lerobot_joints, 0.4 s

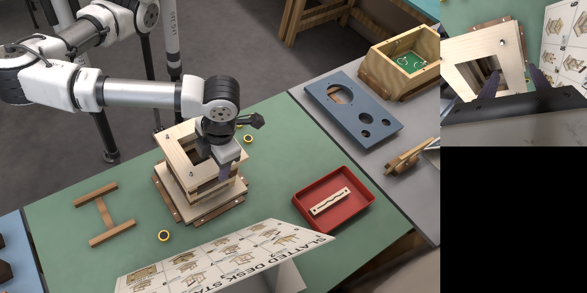R joints 61 101 -85 117 -77 90 -33, 668 -12 196, 0 0 -100, 100 -1 0, 62. Torso joints 661. Base. Camera 980 -242 841, -45 34 -83, 53 84 6
{"j1.pos": 61.5, "j2.pos": 101.1, "j3.pos": -84.5, "j4.pos": 117.2, "j5.pos": -77.4, "j6.pos": 89.7, "j7.pos": -32.9, "grip.pos": 57, "t1.pos": 660.6, "forward.pos": 0.0, "left.pos": 0.0, "turn_left.pos": 0.0}

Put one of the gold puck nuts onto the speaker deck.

{"j1.pos": 59.3, "j2.pos": 105.2, "j3.pos": -78.9, "j4.pos": 118.0, "j5.pos": -71.1, "j6.pos": 92.4, "j7.pos": -28.6, "grip.pos": 39, "t1.pos": 660.5, "forward.pos": 0.1, "left.pos": 0.0, "turn_left.pos": 0.0}
